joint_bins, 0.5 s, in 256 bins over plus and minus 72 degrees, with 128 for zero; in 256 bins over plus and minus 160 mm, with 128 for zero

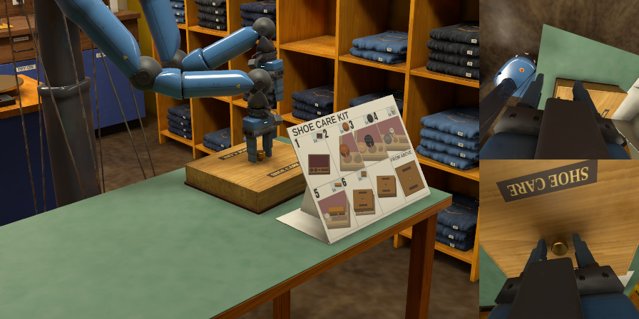R joints -29 29 60 0 -89 -130, 544 38 84, 0 0 -100, 36 93 0, 54. L joints 15 7 111 0 -112 54, 470 323 182, 10 3 -99, 93 -36 9, 60. Torso joints 801. Base. Camera 1227 -1589 767, -39 85 -37, 91 41 -3

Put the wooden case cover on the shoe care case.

133 110 176 128 99 123 145 128 128 128 128 128 128 162 128 128 128 128
